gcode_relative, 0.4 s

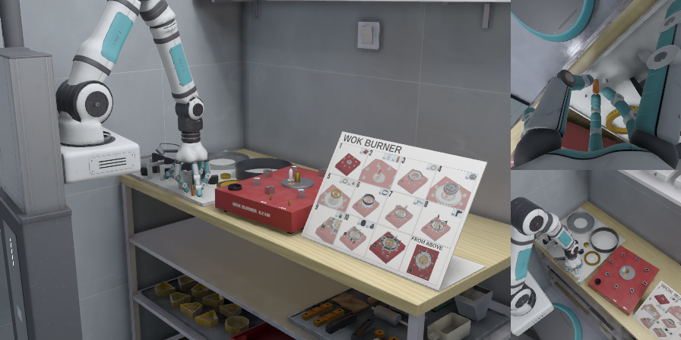R 409 80 37, 0 0 -100, 100 0 0, 23, tips 0 -20 147, 113 -37 129, 11 16 147, -11 16 147, -113 -36 129. Base. Camera -443 -1584 626, 53 80 -28, 84 -55 -1

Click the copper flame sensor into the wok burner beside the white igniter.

G91 G1 X0.0 Y0.0 Z0.0 A0.0 B0.0 C0.0 S9.9
M100 (thumb) 0.0 7.0 0.4
M100 (middle) -4.7 -6.6 0.0
M100 (ring) 3.8 -5.8 -0.1
